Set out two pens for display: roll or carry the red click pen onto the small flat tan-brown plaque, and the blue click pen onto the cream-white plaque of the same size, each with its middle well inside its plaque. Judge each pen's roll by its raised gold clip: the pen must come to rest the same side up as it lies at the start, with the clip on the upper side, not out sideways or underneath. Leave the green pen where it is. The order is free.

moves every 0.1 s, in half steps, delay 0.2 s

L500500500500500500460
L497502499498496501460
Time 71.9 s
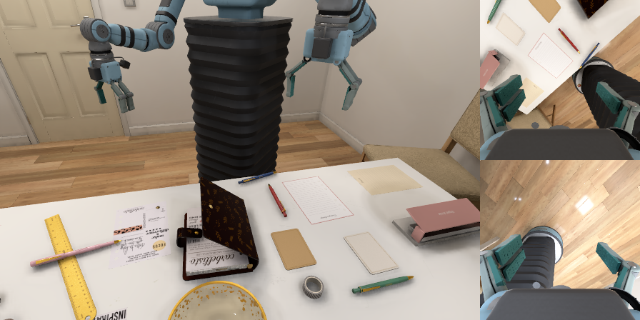C532 R398581453500600500415500553120e429531504 L547551389500600500415500553120e577515437

L493504499496492502460
L487510500496484502460
L481514498496478502460
L476518497495472503460
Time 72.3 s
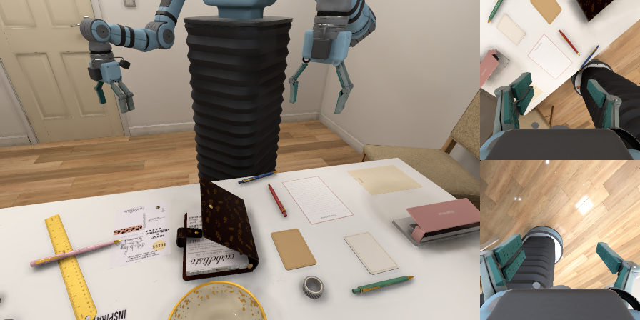C532 R398581453500600500415500553120e429531504 L545552389499600498412500547075e577516437

L471520497493470504476
L471520497491468505500
L471522497492466502500
L470524495492466502500
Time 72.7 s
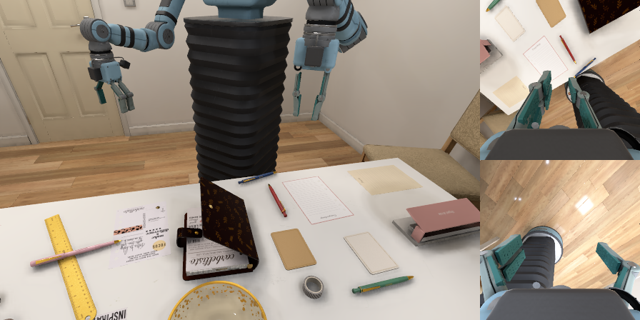C532 R398581453500600500415500553120e430531504 L540557388498600493404500528031e573521439

L469524496492466502500
L469524496491466500500
L471526497491466500500
L471526497491468500500
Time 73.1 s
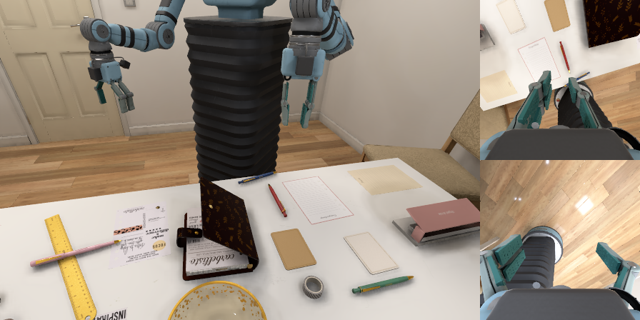C532 R398581453500600500415500552120e430531504 L533562387499599487400500502031e565527441

L474528498493472499500
L478526498493478499500
L484524499496484500500
L491518500497490499500
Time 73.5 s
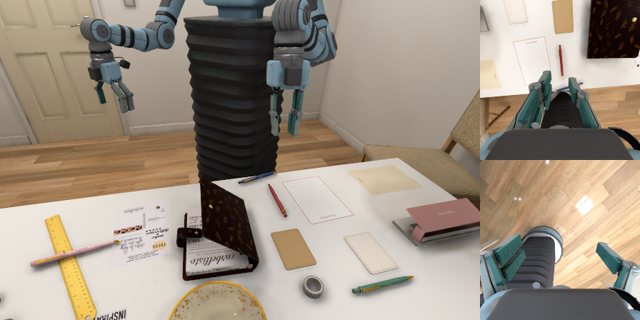C532 R398581453500600500415500552120e430531504 L528568386503598482402500482031e557532444

hold
hold
L500500500
R500504500 L500504500
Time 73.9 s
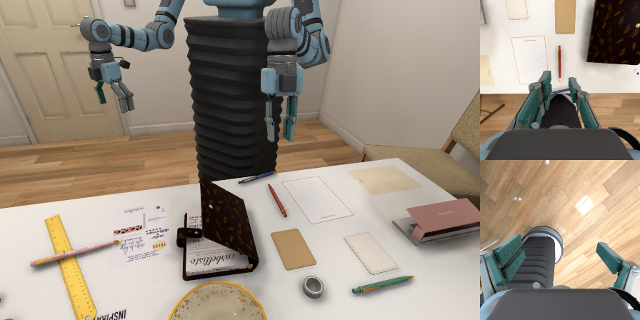C532 R398581453500600500415500552120e430531504 L527570386504598481403500478031e555533445

R500514500e500514500 L500514500e501514502
R500526500e500530500 L501528502e503530501
R501540502e500544500 L501542502e503544501
R500550500e501548502 L500550500e501548502
R500554500e501546502 L499552498e499548503
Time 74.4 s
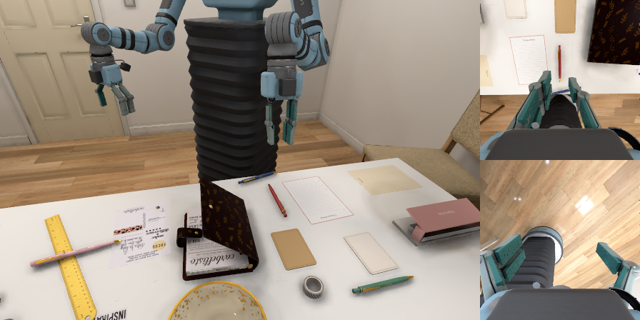C532 R398585453500600500415500553120e430536504 L527574386504598481403500478031e555538446

R500548500e500544500 L500546500e501546502
R500540500e500544500 L500540500e500542500
R500540500e500544500 L500540500e500542500
R500544500e500544500 L500544500e500544500
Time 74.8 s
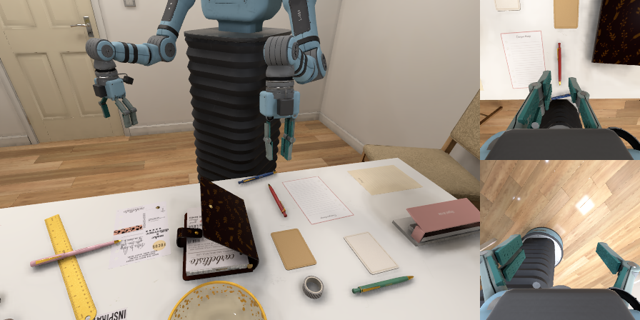C532 R398596453500600500415500553120e430546504 L527585386504598481402500478031e555548446

R500544500e500544500 L500544500e501544502
R500540500e500542500 L500540500e502542499
R500540500e500542500 L500538500e502542499
R500540500e500544500 L500540500e500542500
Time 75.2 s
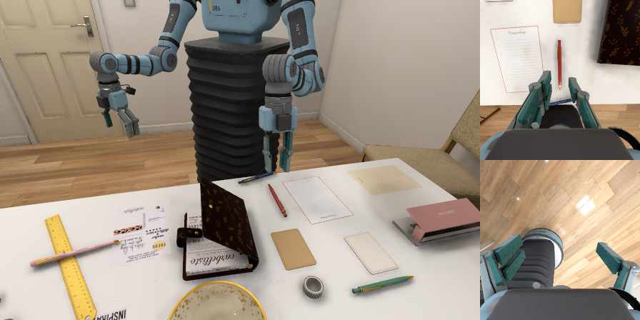C532 R398605453500600500415500553120e430555504 L527594386504598481402500478031e555557446

R500540500e500542500 L500542500e500542500
R500536500e500542500 L500536500e502542499
R500526500e499538498 L500526500e503536496
hold
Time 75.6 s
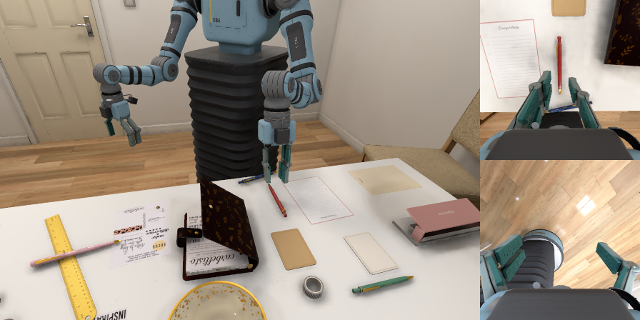C532 R398614453500600500415500553120e430564504 L527603386504598481402500478031e555566446

hold
hold
L499502503
hold
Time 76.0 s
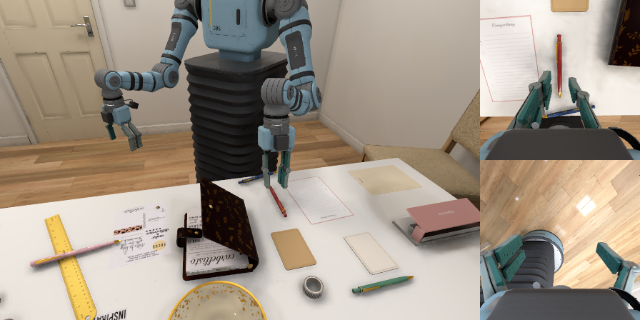C532 R398616453500600500415500552120e429566504 L527605386504598481402500478031e555568445

L500504500
L500516500500498500500
R501502502 L501530502500498500491
L501536502
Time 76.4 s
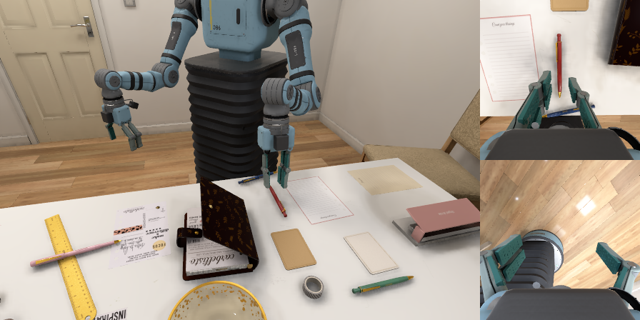C532 R398616453500600500415500552120e430566504 L527606386504598481403500478031e554568446

L501532502
L498522501
L498512501
hold
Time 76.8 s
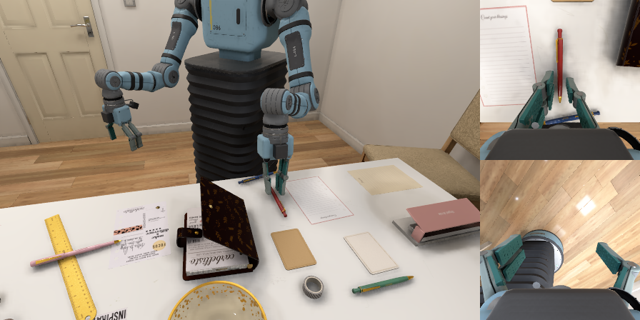C532 R398616453500600500415500552120e430567504 L527612386504598482403500477022e554570448

hold
L500506500500500500486
hold
hold
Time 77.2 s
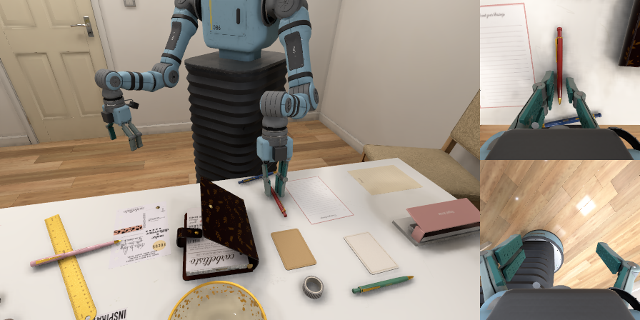C532 R398616454500600500415500552120e430567504 L527613386505598481403500477022e553570448

L498504501
L498502501
L499488498
L500472496
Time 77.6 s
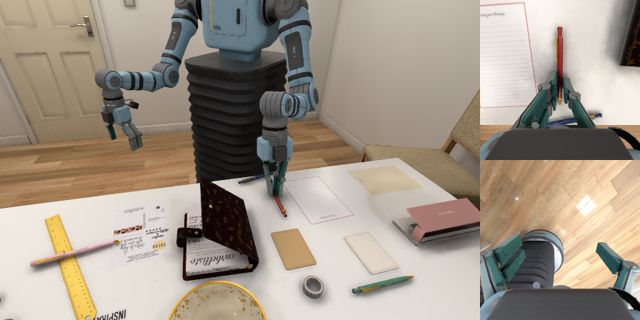C532 R398616453500600500415500553120e430567504 L527613387505598481403500477010e554570448

L503452480501504502500
R500500500 L507442461501510502500
L510438441500518500500
L512440428500522500500
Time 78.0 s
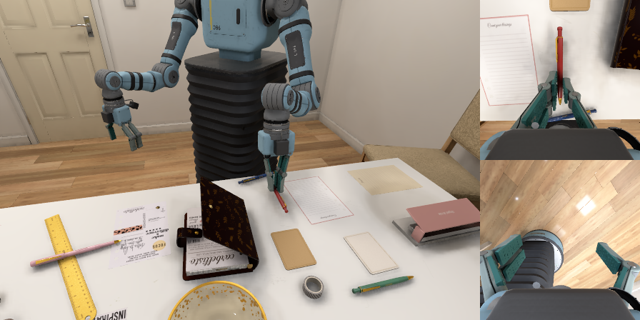C532 R398616453500600500415500553120e430567504 L527605383503598481402500480010e554566443

L512444419500522500500
L513448417497522499500
L512450415497524499500
L514454414497524499500
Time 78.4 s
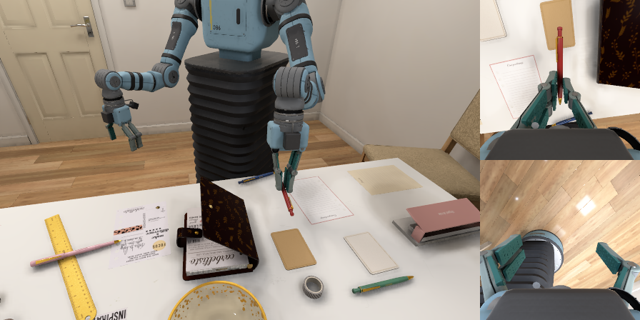C532 R398616453500600500415500552120e430567504 L530593366500598482400500496010e551555430

L512460424497522499500
L510468436496518500500
L507478453495512498500
L505486470495508498500
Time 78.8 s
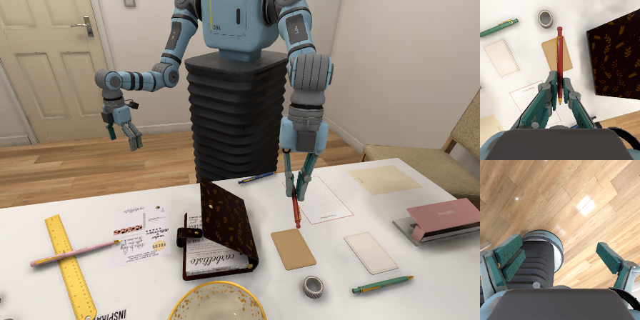C532 R398616453500600500415500552120e430567504 L533585351497598483401499512010e545539419

L503492485
hold
hold
hold
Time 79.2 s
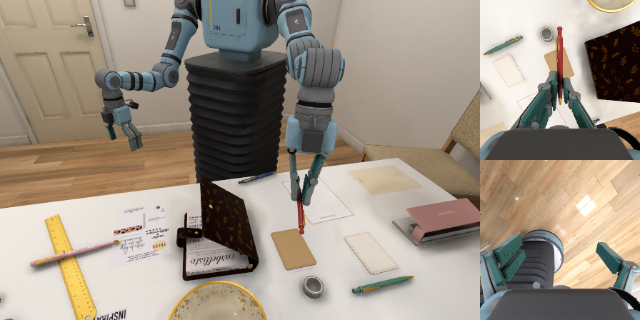C532 R398616453500600500415500552120e430567504 L533583347497598481401499515010e543534417

R500502500 L500502500
R500514500e500514500 L500512500e497512499
R500528500e500530500 L498528501e497528499
R500544500e500542500 L498544501e497540499
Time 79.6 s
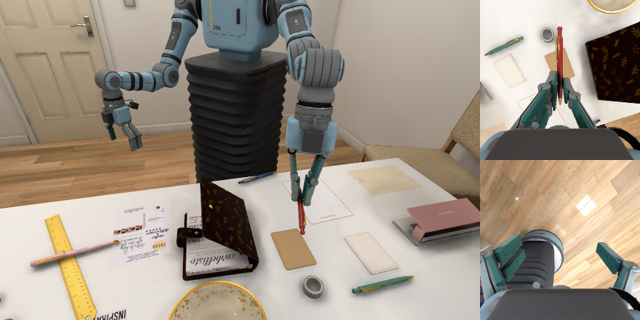C532 R398617453500600500415500553120e430567504 L534584347497598481401500515010e543535417

R500550500e500544500 L500550500e498542501
R500546500e500542500 L500546500e500540500
R500538500e500540500 L500540500e499538498
R500538500e500540500 L500538500e499538498
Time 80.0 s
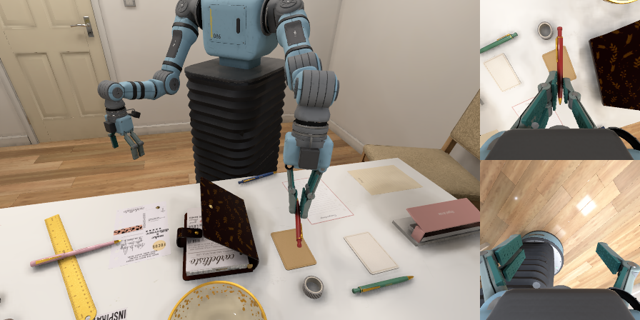C532 R398627453500600500415500553120e430576504 L533594347497598481401500515010e543544417

R500538500e500542500 L500538500e499538498
R500540500e500542500 L500538500e500540500
R500540500e500542500 L500540500e500540500
R500536500e500542500 L501534502e500538500
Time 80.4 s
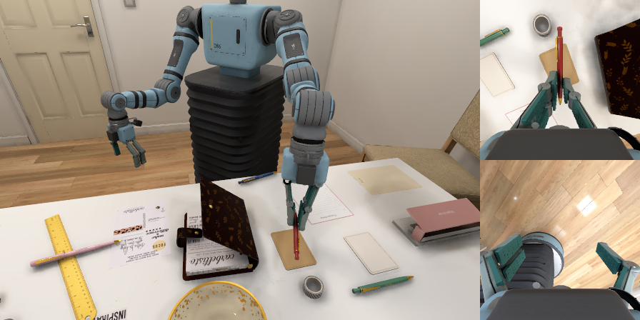C532 R398635453500600500415500553120e430584504 L533602347497598481401500515010e543552417

R500524500e499538498 L501524502e501534497
hold
hold
hold
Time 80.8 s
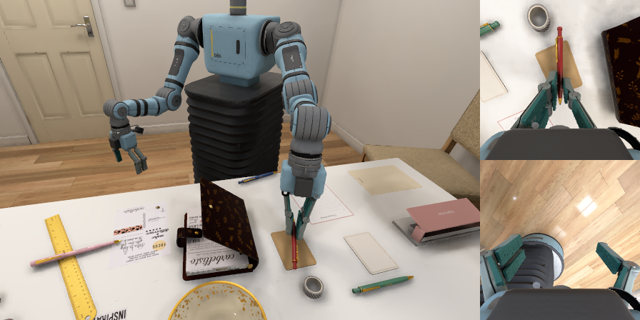C532 R398641453500600500415500552120e430591504 L533608347497598481401500515010e543559417

hold
hold
L498512501502502499500
L498520501
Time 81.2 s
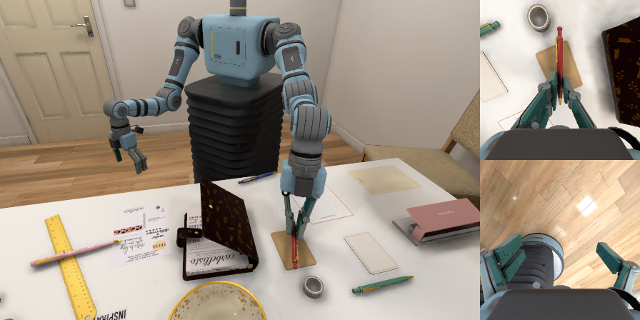C532 R398640453500600500415500552120e430591504 L533607347497598481401500515010e543559417

L497522499
L497518499
L500510500
L500504500500500500509
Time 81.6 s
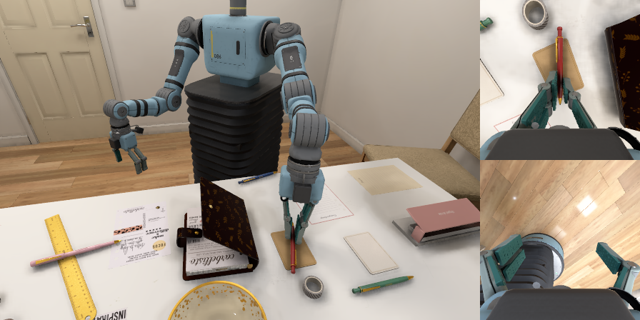C532 R398641453500600500415500552120e430591504 L533612346497598482401500516010e542558417

L500502500
hold
hold
hold
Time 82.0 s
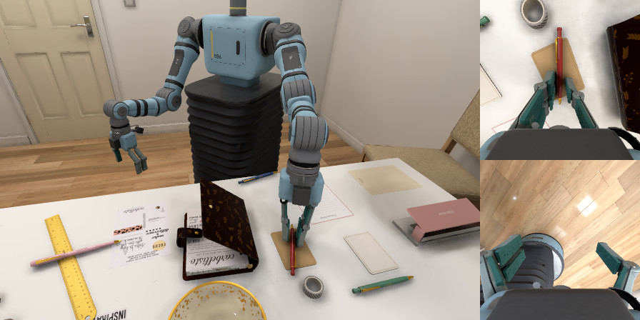C532 R398641453500600500415500553120e430591504 L533612346497598482401500516019e542558417

hold
L500482500498500501505
L499466503498502501527
L498456514498506501500
L498458526498512501500
L495462543496522502500
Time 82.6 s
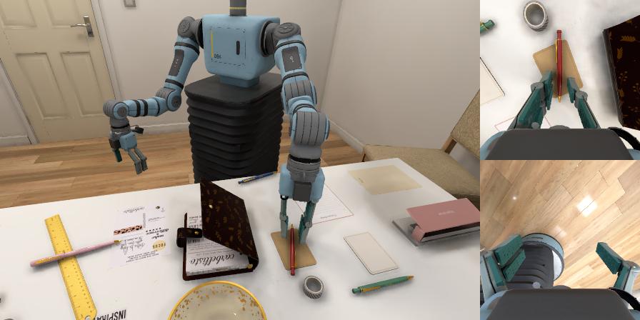C532 R398641453500600500415500553120e430591504 L533608347496598481401500517043e544560417

L491470556496528505500
L488478567496534505500
L485484575497536504500
L485490580499538503500
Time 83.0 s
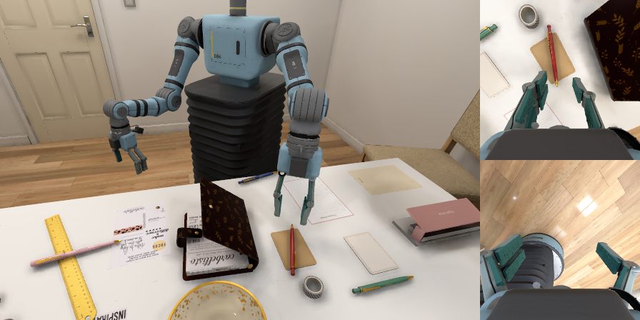C532 R398641453500600500415500552120e429591504 L531600356492597477405500532046e553570423

L485496580499538503500
L486500582501538502500
L485502584503538501500
L487504583503536501500
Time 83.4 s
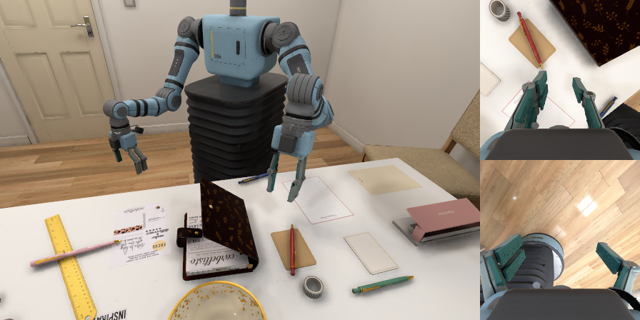C532 R398641453500600500415500553120e429591504 L528598373485596476417501556046e564576430

L487508588503538501500
L489512587504538500500
L491514586504538500500
L490518582506534499500
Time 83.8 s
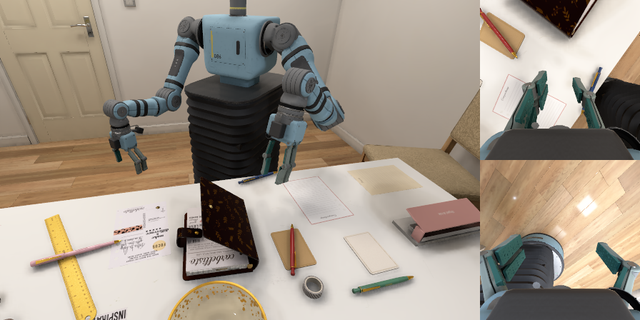C532 R398641453500600500415500553120e429591504 L525599390480596480434502576046e574577437

L494522571505530497500
L496522549504522498500
L498520530504512500500
L498514514
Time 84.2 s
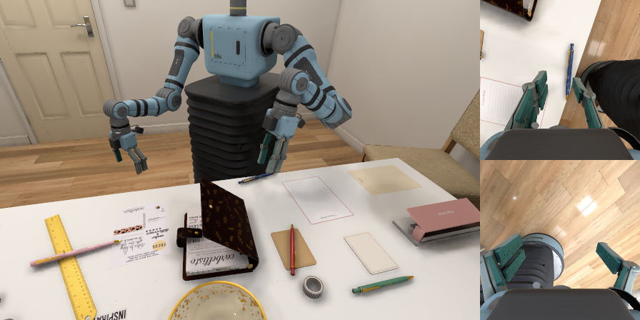C532 R398641453500600500415500553120e429591504 L523603406477596486453502588046e580579442

L500506504503502501500
hold
L500498500500500500485
hold
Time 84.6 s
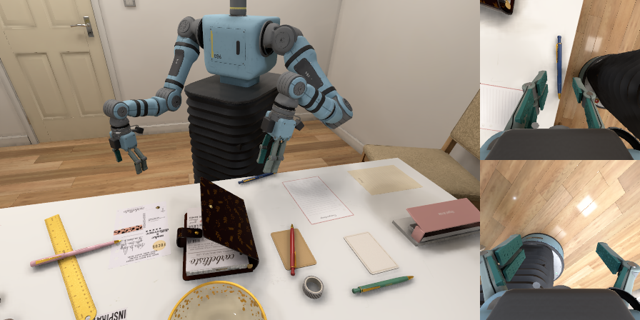C532 R398641453500600500415500553120e430591504 L523605408477596488456501590046e581579444

L500500500
hold
hold
hold
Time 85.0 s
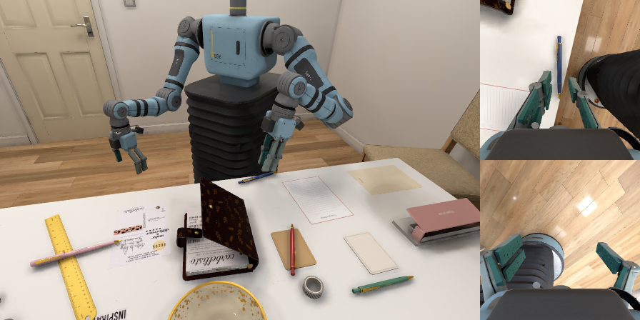C532 R398641453500600500415500552120e430591504 L523605408477596488456501590031e581579444

L500514500
L501530497502502499491
L500536500
L500530500
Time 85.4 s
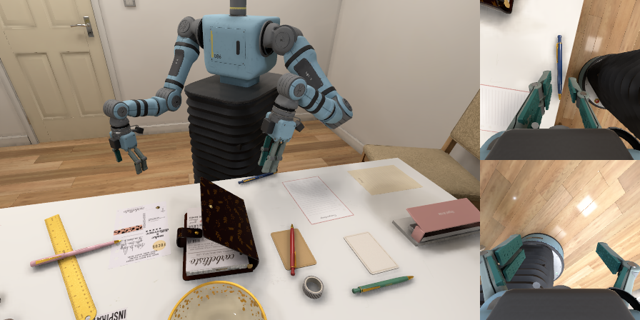C532 R398641453500600500415500552120e430591504 L523608408477597489457500590029e581581445

L500518500
L500508500
hold
L500504500
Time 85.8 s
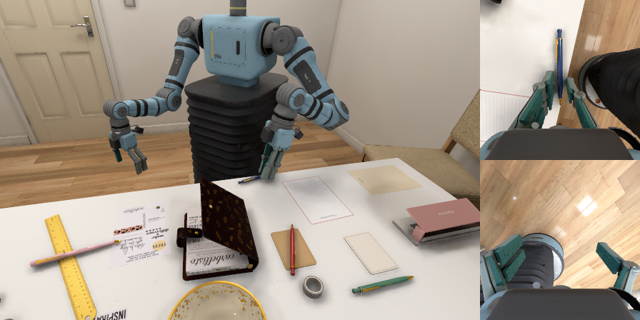C532 R398641453500600500415500553120e430591504 L523613408477597489457500590022e580583447

R500500500 L500504500501500502487
hold
hold
hold
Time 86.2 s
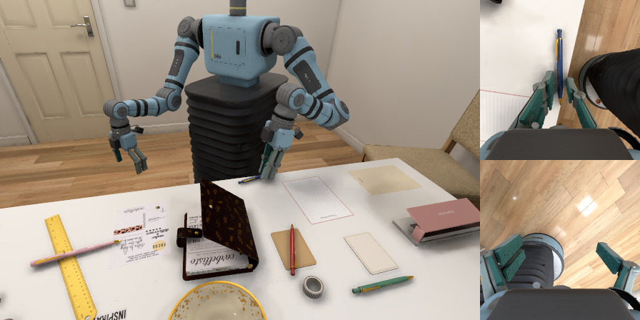C532 R398641453500600500415500552120e430591504 L524613408477597489457500590012e581582447

L498500501
L500486500500498500500
L505468493500496500497
L520458474500488500500
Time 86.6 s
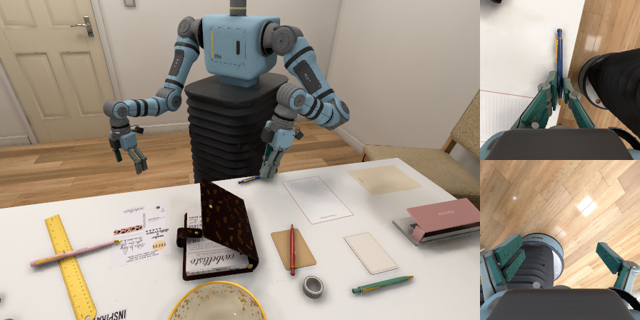C532 R398641453500600500415500553120e430591504 L523612408477597489457500590010e581582447

L538458456500480500500
L551464438500472500500
L562472428500466500500
L567478420500464500500
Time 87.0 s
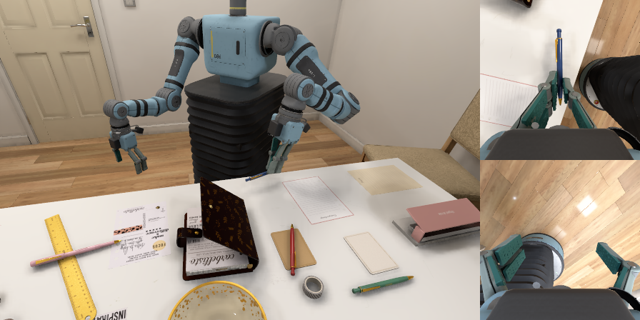C532 R398641453500600500415500553120e429591504 L530603400479597486445500584009e587571441

L567484420498464501500
L568490418497462499500
L569494419496462497500
L566498419496462497500
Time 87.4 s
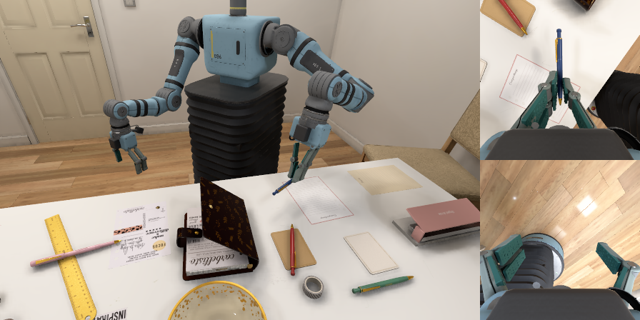C532 R398641453500600500415500552120e429591504 L544600383482597482426498567009e590562438

L568500418496462497500
L568504418496460497500
L566508419496462497500
L564514419496462497500
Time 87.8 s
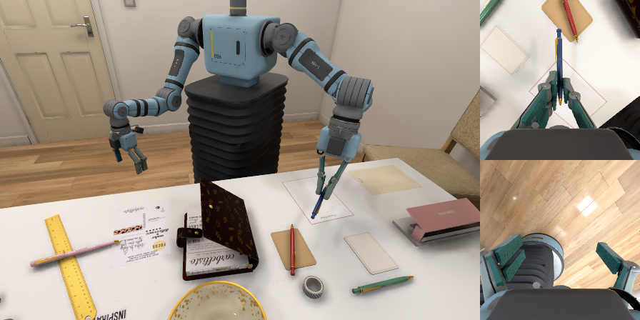C532 R398641453500600500415500552120e430591504 L559600366487597478410498544009e584563433

L561518426497464495500
L551520438497470495500
L535522455497478495500
L521522471495486496500
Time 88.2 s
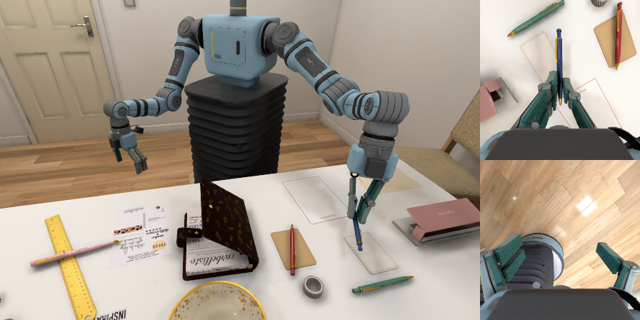C532 R398641453500600500415500552120e430591504 L571603351492597476402498521009e572559424

L511520483495492496500
L504512491
hold
hold
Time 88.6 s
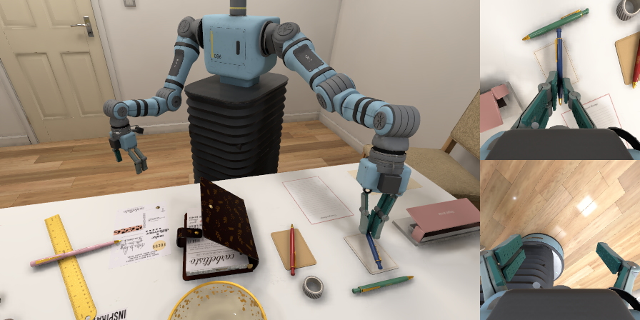C532 R398641453500600500415500552120e430591504 L575607347495597475401499514009e568556421

hold
L501510502499502498500
L501520502
L499522503500502500500
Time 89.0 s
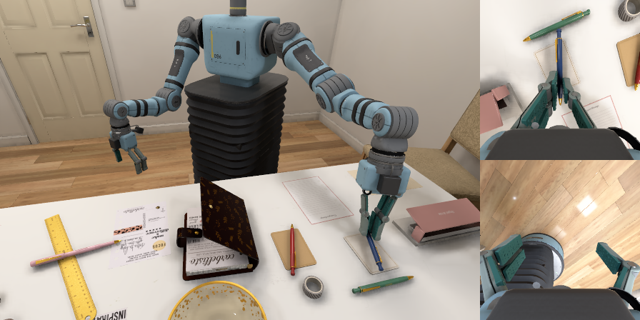C532 R398641453500600500415500553120e430591504 L575608347496597474401500515009e568557421

L498516501
L500510500
L500504500500500500510
hold
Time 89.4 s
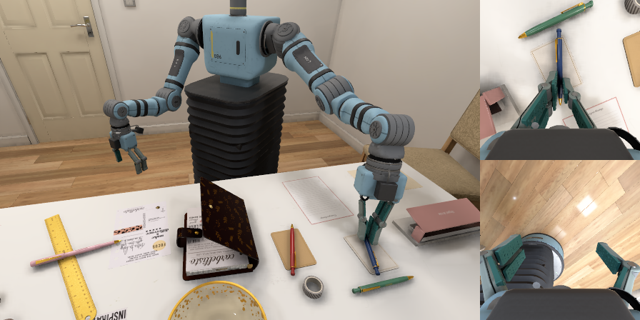C532 R398641453500600500415500553120e430591504 L575612347496597474401500516009e568558421

hold
L500500500
hold
hold
